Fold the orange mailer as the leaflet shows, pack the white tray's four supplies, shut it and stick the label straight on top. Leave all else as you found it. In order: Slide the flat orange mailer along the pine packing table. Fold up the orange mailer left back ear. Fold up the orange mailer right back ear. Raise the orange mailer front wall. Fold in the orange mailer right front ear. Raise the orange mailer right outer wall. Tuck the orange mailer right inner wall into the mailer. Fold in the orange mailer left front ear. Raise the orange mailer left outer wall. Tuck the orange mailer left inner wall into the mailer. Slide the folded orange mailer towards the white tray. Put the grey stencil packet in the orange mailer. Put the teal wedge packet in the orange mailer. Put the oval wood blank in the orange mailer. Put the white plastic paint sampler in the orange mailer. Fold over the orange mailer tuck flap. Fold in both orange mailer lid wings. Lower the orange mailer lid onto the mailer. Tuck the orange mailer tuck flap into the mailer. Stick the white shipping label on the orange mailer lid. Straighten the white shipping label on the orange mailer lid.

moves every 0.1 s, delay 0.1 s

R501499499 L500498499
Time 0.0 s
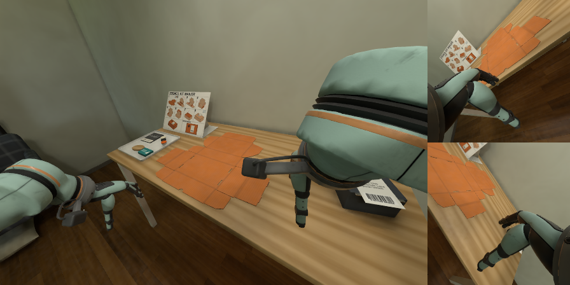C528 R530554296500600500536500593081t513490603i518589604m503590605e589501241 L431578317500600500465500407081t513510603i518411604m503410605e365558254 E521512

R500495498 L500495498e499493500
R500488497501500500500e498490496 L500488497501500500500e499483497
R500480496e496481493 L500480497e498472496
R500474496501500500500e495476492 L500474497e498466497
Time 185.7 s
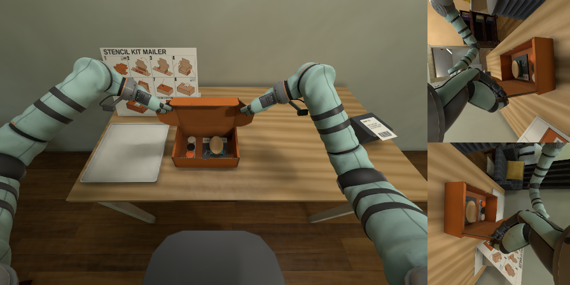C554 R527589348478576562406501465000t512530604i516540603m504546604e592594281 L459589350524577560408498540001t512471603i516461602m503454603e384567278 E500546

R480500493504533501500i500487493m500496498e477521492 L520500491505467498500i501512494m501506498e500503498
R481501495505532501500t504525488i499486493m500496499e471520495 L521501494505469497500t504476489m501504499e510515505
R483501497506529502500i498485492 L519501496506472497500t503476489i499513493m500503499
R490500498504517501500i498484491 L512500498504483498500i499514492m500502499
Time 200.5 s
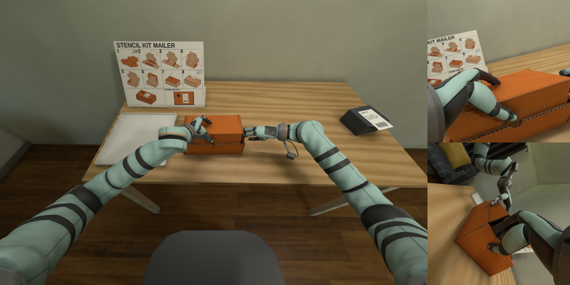C554 R534616341451580534415447502017t512523605i517552604m503553605e605599263 L496611342557581513513507401069t514500605i518422606m505414605e413602277 E500546

R540471498i501500500m500501500 L500511484483500500500t499495501i500502500m499506501
R533478497i500505501m500502500 L500509488490500500500t500505499i500496499m499502501
R513490498m500502501 Lt500506499m499502501
Ri500504501
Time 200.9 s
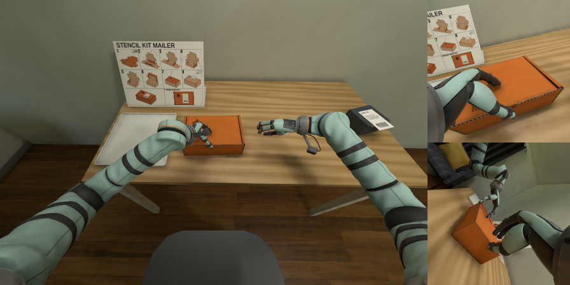C554 R546608341451581534415448502018t512523605i518553605m503555605e611593261 L495614338557582501513492401070t513500605i518420606m506414605e413602278 E500546

Lm497506501
Lm497507501
hold
R507498497501503502500t500498500i500503500m500502500 L498497499t500498500i500503500
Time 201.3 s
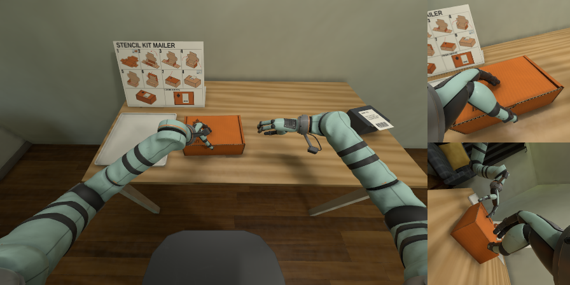C554 R546608341452581534415448502020t512523605i518555605m503556606e611593261 L495614338556583501513492401073t513503605i518419606m506415604e413602278 E500546

R527496492502511507500 L490479501500502502500t500492500i500509500m497511501
R545494487503518511500i500502500 L480465504502507505500t500489500i500511500m498513500
R552494485503521512500 L467472508506516512500t500490500i500510500m500512500
R553494485503522513500 L457486512510524518500t500491500i500510500m500512500
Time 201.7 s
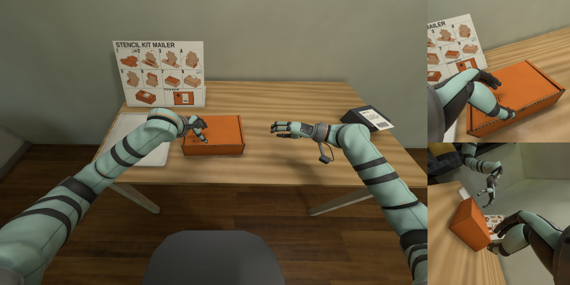C554 R563605337450572548425436519023t512521605i518558605m503557606e615597243 L486604340548588498501497400052t513493605i517429606m503429605e406594281 E500546

R552495486503523513500 L452494514511528519500t500492500i500504500m500505500
R552495486504522512500 L452497514512528519500t500498500i500505500m500504500
R552495486504522512500e489511462 L453498513512528520500t500498500m500502500
R552494486503523513500 L453498512512528521500i500502500m500501500
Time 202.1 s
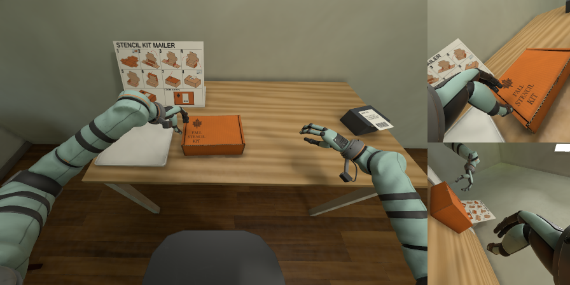C554 R587603332457560567449423537024t512521605i518558605m503557606e613602224 L465603346519598501458509410040t513488605i517435606m503435605e392582279 E500546

R552494485503523513500 L453498512512528521500t500491499i500506499m500504499
R552494486504522512500 L453498512512528520500t500497500i500501500m500501500
R551494487504522512500 L453499511512528520500
R545495488503520511500 L458499510510524518500t500502500m500499500
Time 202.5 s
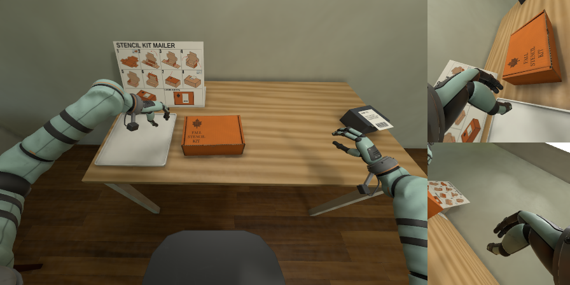C554 R610600327471550582478413545024t512521605i518558605m503557606e605607214 L444603352492598517422505437033t513484605i517438605m503437605e384574276 E500546

R525498492502512507500 L476499505506513511500m500499500
R507499497
hold
L501498500500500500500
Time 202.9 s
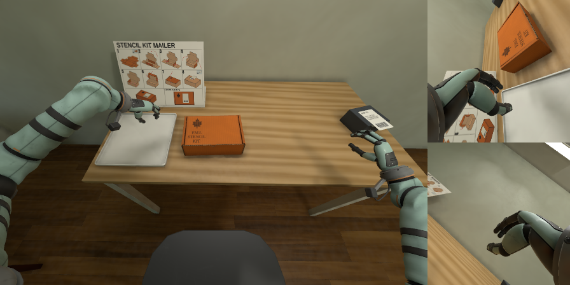C554 R617600325477547585488412545024t512521605i518558605m503557606e603608212 L437603354485596524415500447035t513485605i517437606m503437605e382573274 E500546

hold
hold
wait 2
L499500498
R499498500
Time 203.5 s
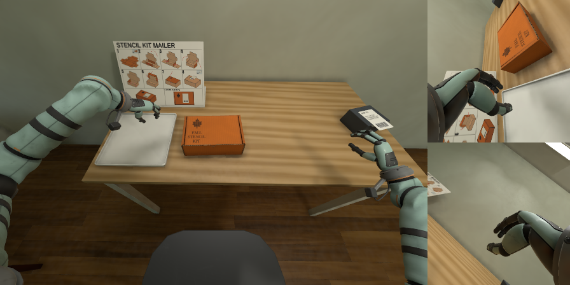C554 R617600325477547585488412545024t512521605i518558605m503557606e603608212 L438603354485596523415500447036t513485605i517437606m503437605e382573274 E500546

Re503498500
L499498499
hold
hold
